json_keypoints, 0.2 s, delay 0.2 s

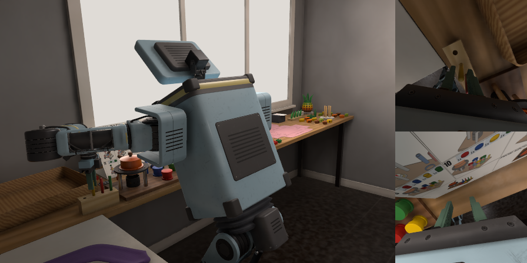R 448 -351 102, 0 0 -100, -24 -97 0, 40. L 414 340 109, -1 0 -100, 73 -68 -1, 27. Base. Camera -740 801 584, 71 -66 -22, -69 -72 -4
{"right": {"points": [448.8, -350.9, 221.7, 455.6, -321.4, 101.8, 441.4, -379.8, 101.7]}, "left": {"points": [414.9, 339.8, 229.1, 431.3, 323.8, 108.9, 396.6, 355.9, 109.2]}, "base": [0.0, 0.0, 0.000]}

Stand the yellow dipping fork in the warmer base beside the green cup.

{"right": {"points": [448.8, -350.9, 221.7, 455.5, -321.4, 101.8, 441.3, -379.8, 101.7]}, "left": {"points": [414.8, 339.9, 229.9, 424.8, 329.9, 109.9, 403.3, 349.8, 110.0]}, "base": [0.0, -0.2, 0.000]}
